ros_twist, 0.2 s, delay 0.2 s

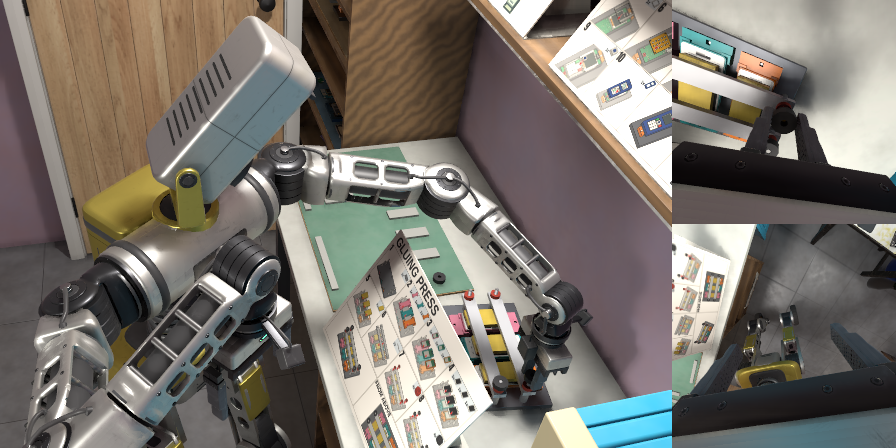R 307 -150 419, 0 0 -100, 0 -100 0, 110. L 556 372 89, 0 0 -100, 78 -63 0, 29. Base. Camera 710 -574 1211, -42 62 -66, 80 60 5

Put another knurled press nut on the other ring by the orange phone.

right_twist: {linear: {x: 0.000, y: 0.000, z: 0.000}, angular: {x: 0.00, y: 0.00, z: 0.00}}
right_gripper: {position: 0.110}
left_twist: {linear: {x: 0.000, y: 0.000, z: 0.000}, angular: {x: 0.00, y: 0.00, z: 0.00}}
left_gripper: {position: 0.019}
cmd_vel: {linear: {x: 0.000, y: 0.000}, angular: {z: 0.00}}
